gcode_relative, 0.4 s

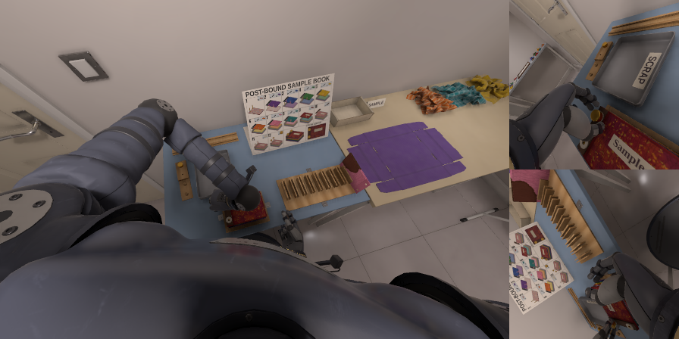R 263 -62 125, 82 58 3, 26 -33 -91, 16, tips 15 32 125, 24 62 125, 7 63 126, -9 40 66, -21 39 59. L 268 171 79, 0 0 -100, -4 -100 0, 33, tips 15 -23 124, 24 -70 125, 6 -71 125, -10 -41 61, -21 -38 56. Base. Head 13 63. Camera 111 15 736, 44 11 -89, 23 -97 0

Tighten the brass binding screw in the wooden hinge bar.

T1 G91 G1 X0.0 Y0.0 Z0.0 A0.0 B0.0 C0.0 S15.7
T2 G91 G1 X-1.0 Y-0.3 Z-1.0 A0.0 B0.0 C11.6 S33.9
T2 M100 (ring) 0.0 0.1 1.6
T2 M100 (little) -0.3 -0.7 2.2
